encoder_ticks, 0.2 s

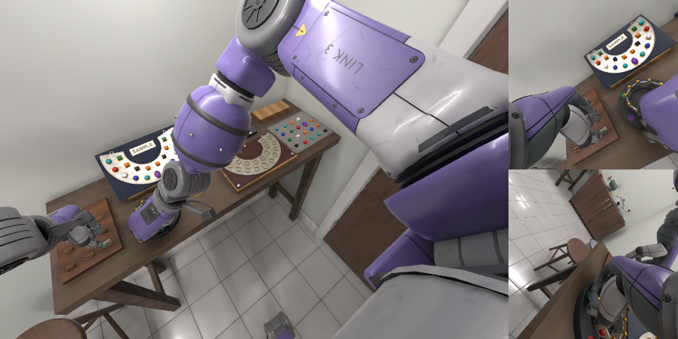R joints 125 11 -142 104 -11 -12 78, 449 55 16, 37 5 -93, -13 99 0, 0, tips 17 39 106, 19 52 108, 6 44 68, -10 40 60. L joints 115 52 -115 122 41 -65 90, 472 171 68, -9 -1 -100, -99 -8 9, 15, tips 15 -32 124, 24 -62 126, 6 -62 125, -10 -40 66. Torso joints 433. Base. Head -34 52. Camera 148 -42 509, 51 -34 -79, -56 -83 0
3476,2178,430,3234,1928,1911,2941,0,17,39,106,19,52,108,6,44,68,-10,40,60,3356,2643,744,3431,2519,1305,3077,15,15,-32,124,24,-62,126,6,-62,125,-10,-40,66,433,0,0,2048,1663,2637

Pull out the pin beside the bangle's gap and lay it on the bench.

3476,2178,430,3234,1928,1911,2941,0,18,43,105,20,47,106,6,44,65,-10,41,59,3356,2643,744,3431,2519,1305,3076,15,15,-31,124,24,-62,125,6,-62,125,-10,-40,65,433,0,0,2048,1664,2637
